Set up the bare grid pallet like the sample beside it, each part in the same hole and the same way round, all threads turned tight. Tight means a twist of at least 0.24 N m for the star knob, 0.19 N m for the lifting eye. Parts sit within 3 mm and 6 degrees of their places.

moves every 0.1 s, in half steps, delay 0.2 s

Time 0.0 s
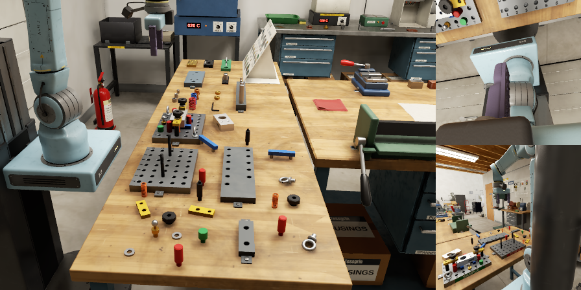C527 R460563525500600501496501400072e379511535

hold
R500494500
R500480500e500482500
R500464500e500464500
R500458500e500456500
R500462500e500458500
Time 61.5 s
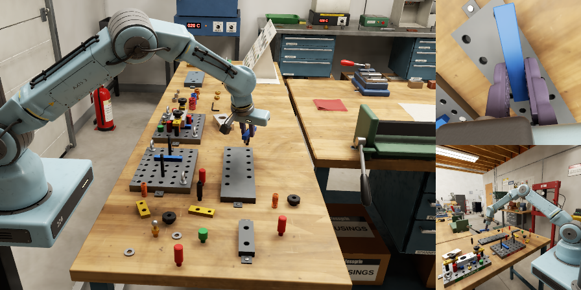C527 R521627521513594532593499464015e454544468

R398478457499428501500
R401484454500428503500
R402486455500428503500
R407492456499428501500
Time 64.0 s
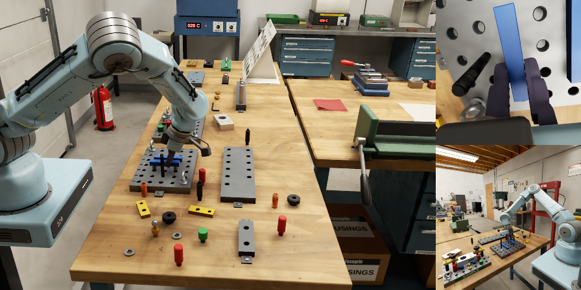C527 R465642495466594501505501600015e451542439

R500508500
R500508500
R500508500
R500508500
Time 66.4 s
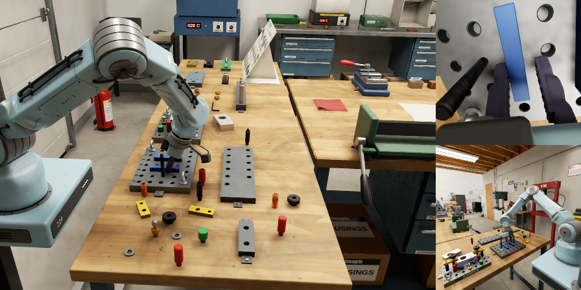C527 R465646494465594501505501600025e453545440

R500494497
R500474497
R499448499
R500420500
R500408500500506500500
R498420496500528494500
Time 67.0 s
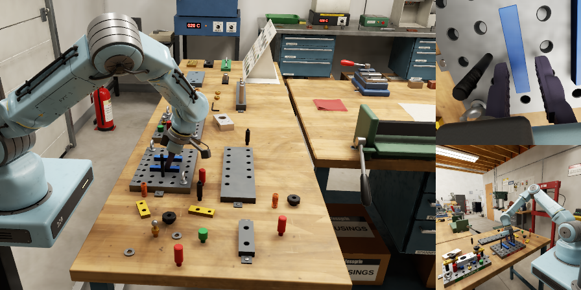C527 R465641494465594501505501600025e450541439

R494442492497550489500
R485464481495562487500
R478478471495566487500
R472492460494566486500
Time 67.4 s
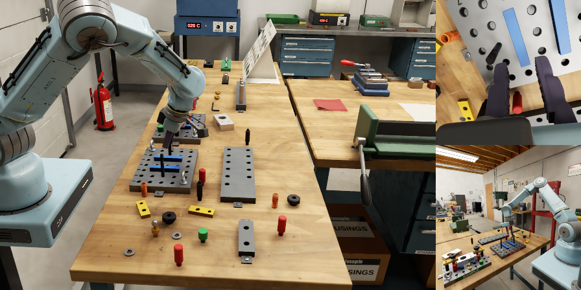C527 R465624493470595507524501597025e438529437

R469502452491568486500
R467514450490568488500
R467522450488566489500
R467530453486568492500
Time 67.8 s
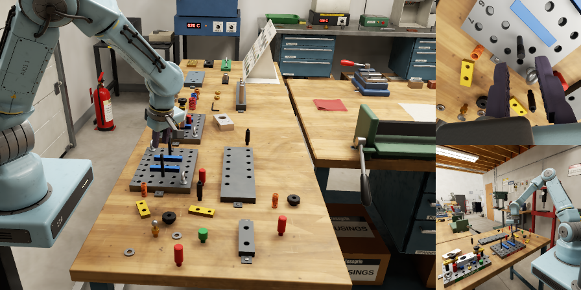C527 R459622485485598513568501573025e422517437

R470538459486566495500
R476546464486568495500
R484548474486562498500
R490552488489544498500
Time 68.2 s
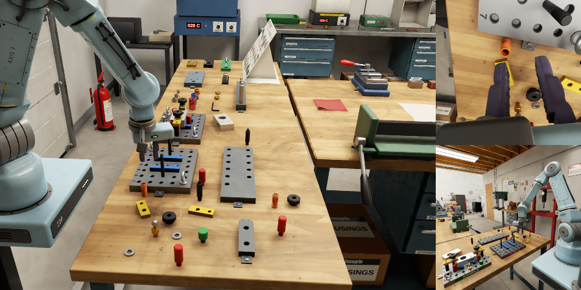C527 R451629474498600507597501525025e414511446

R496550496493524499500
R499530499497510500500
hold
hold
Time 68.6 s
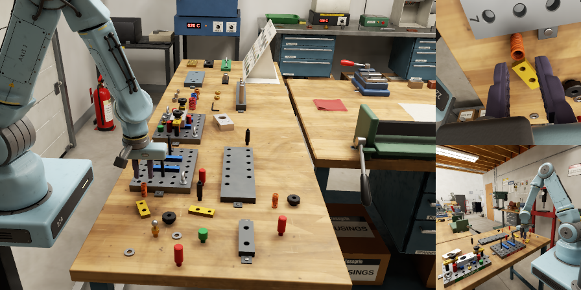C527 R449639471500600501600500498025e420514452

hold
hold
R501502501
R501508501
R500518500
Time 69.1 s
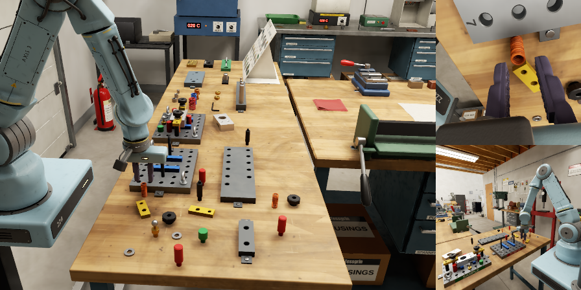C527 R450640471500600500600500496025e422515453

R500526500
R503530500
R503526500
R500520500
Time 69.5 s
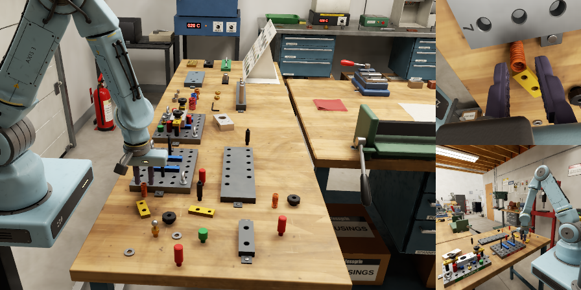C527 R450644471500600500600500497025e425517455

R500512500
R500504500
hold
hold
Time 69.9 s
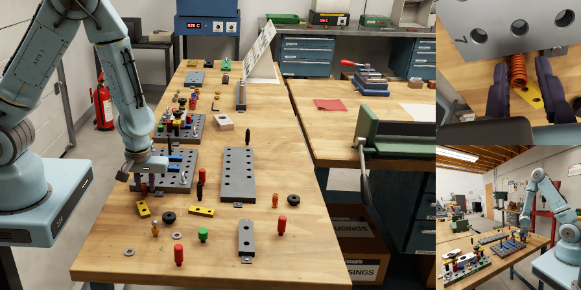C527 R450648471500600500600500496025e430519458

R500500500500500500487
hold
hold
hold
hold
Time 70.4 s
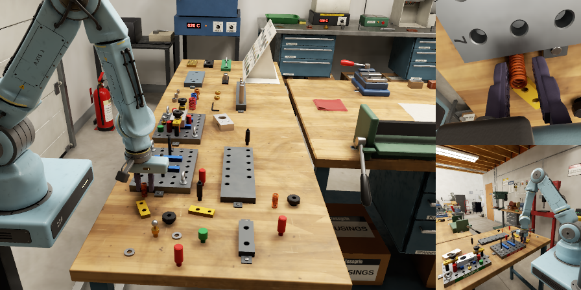C527 R450648471500600500600500496018e429519458

hold
R500486500500502500495
R501464501
R506440508500504500500
R514420524500508500500
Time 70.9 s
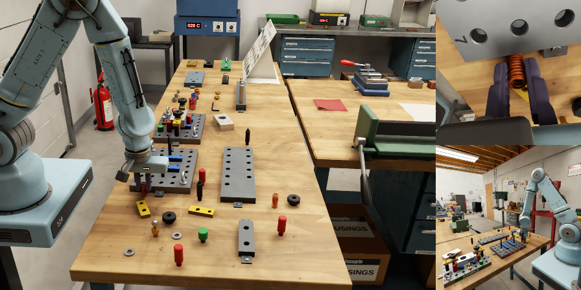C527 R450647471500600500600500496016e429519457

R522414537500512500500
R529418549500512500500
R536428555500512500500
R537442560500514500500
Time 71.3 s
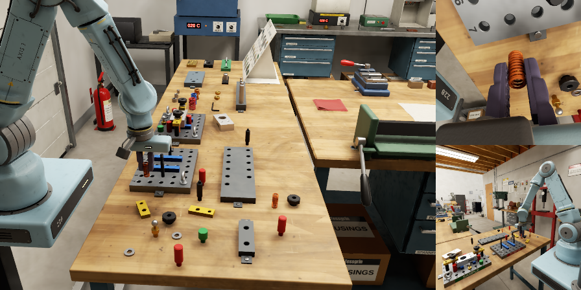C527 R453632476500600500600500490015e416511453

R530470550501514501500
R519504529500510500500
R509520511500506500500
hold
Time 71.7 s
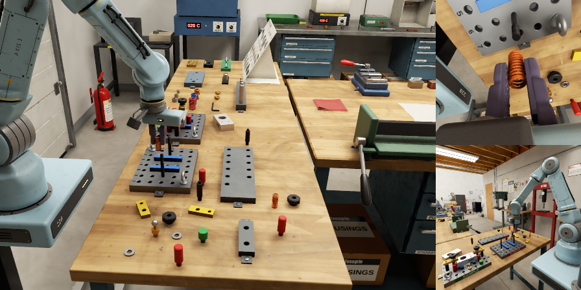C527 R460619488500600500598500481015e412510457

hold
hold
hold
R499502501
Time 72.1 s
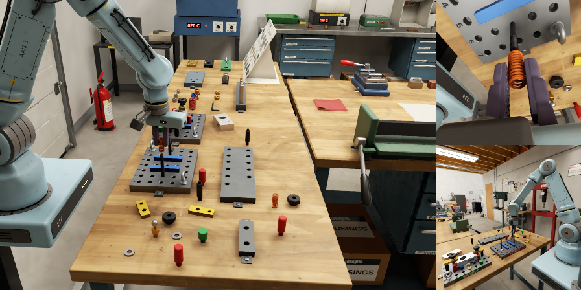C527 R461622489500600500598500478015e415511458

R499506501499500501500
R499510501497500503500
R500510500
R500508500
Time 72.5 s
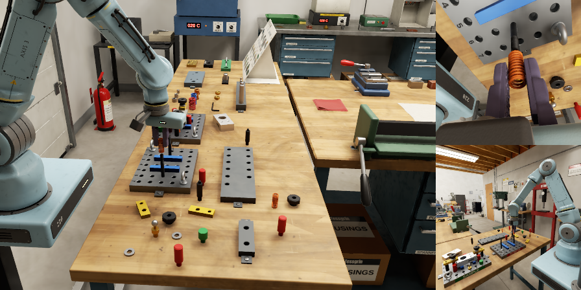C527 R461623489499600499598501478015e416511458

R500508500
R500508500
R500508500
R500506500
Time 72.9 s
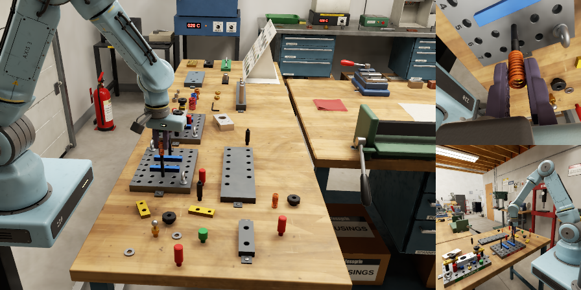C527 R461625489499600499598501478015e418512458

R500504500
hold
hold
R500516500
R500532500
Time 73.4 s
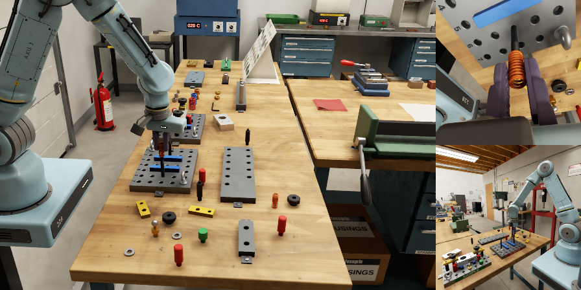C527 R461626489499600499598501478015e418513459

R500542500
R499544501
R499546501
R500546500
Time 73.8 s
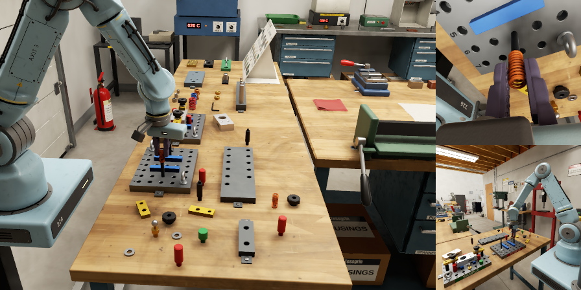C527 R461631489499600499598501478015e423515460

R500538500
R499528501
R497514500
hold
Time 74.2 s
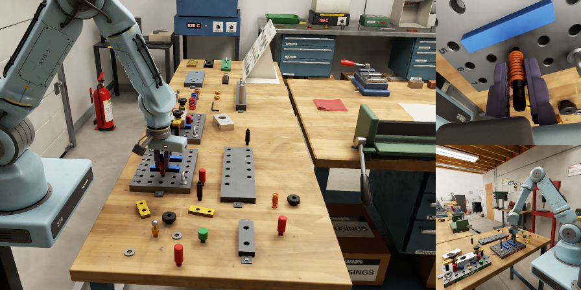C527 R461641489499600499598501478016e431520463

hold
R500502500501500501510
hold
hold
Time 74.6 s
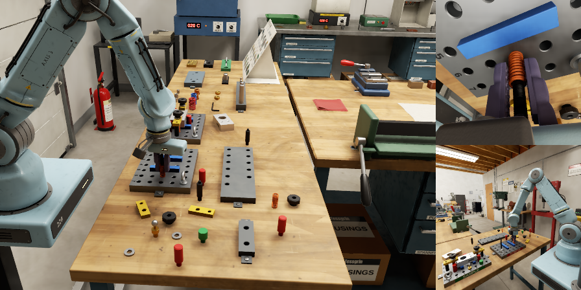C527 R461643489499600499598501478016e431520463

R499498501
hold
R497496500499500499500
R497484500
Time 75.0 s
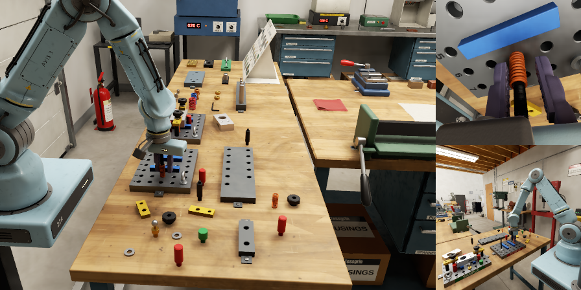C527 R460643489499600500598501478026e431521463

R500462500
R501436499
R501412499500502500500
R520414494500508500500
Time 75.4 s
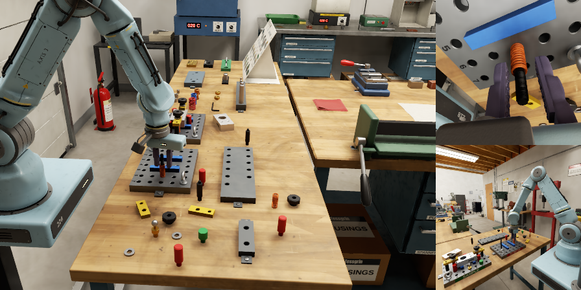C527 R460637489499600499598500478026e428518462

R556438481500518500500
R587468472501522501500
R601488466501520501500
R605502464500518500500
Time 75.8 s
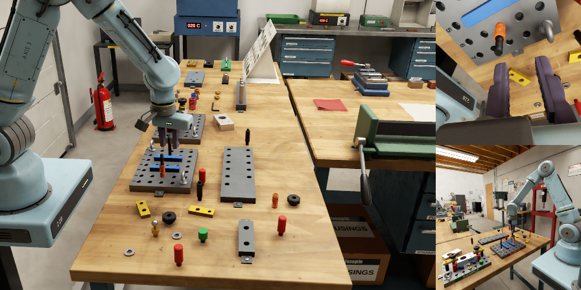C527 R468621487500600499595500469026e418512457

R606510465500516500500
R602514467500514500500
R601516466499512499500
R604520465499512499500
